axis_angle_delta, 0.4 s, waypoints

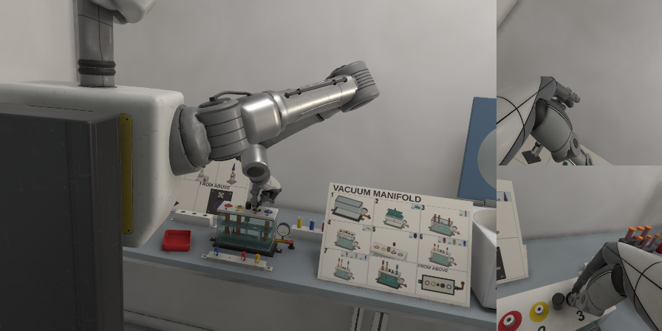R 549 -287 966, 30 28 -91, 69 -73 0, 0, tips 17 38 134, 17 63 136, 7 47 72, -11 45 63. L 599 100 1222, 54 -83 -16, -81 -45 -38, 104, tips 9 10 133, 25 -112 135, 7 -113 135, -11 -113 131. Base. Camera -620 -364 1416, 96 10 -27, 12 -99 7

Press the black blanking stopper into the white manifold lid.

right position: 0.0 0.0 -0.9; gripper: 0.1; thumb: 0.2 2.2 -0.8; index: 0.3 -2.2 -0.9; middle: 0.0 0.0 -0.3; ring: 0.0 0.1 -0.3
left position: 0.0 0.0 0.0; rotation: -0.36 -0.93 0.01 0.1
base: 0.0 0.0 0.0
